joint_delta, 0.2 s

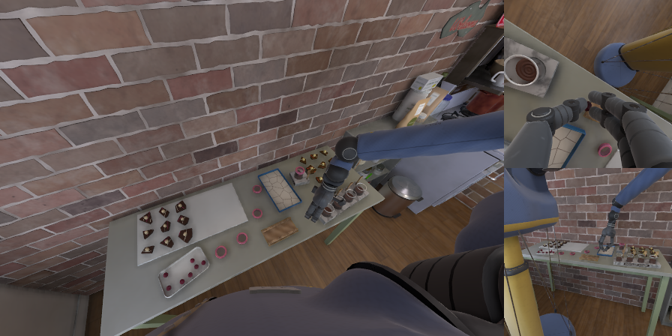R joints 95 69 -128 128 -59 -6 12, 441 -370 119, -15 17 -97, -65 73 23, 1, tips 0 -13 177, 15 9 177, -15 13 179. Torso joints 920. Base. Camera 131 -25 883, 64 -12 -76, -19 -98 0

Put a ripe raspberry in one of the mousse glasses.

R475559559459455537419499t500502499i500500500m500497499 T497 B500500500
